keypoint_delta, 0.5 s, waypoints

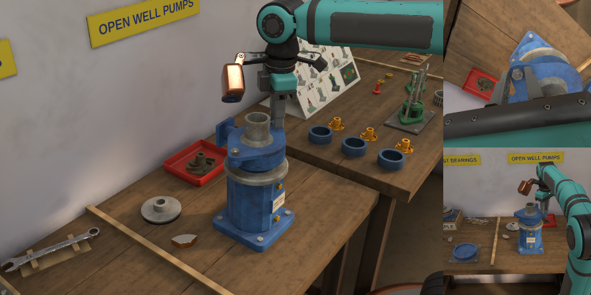R 119 485 903, 0 100 1, 16 1 -99, 26. Camera 1480, 0 53 85, 100 1 0

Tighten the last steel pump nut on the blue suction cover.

R501500501456500462541499534
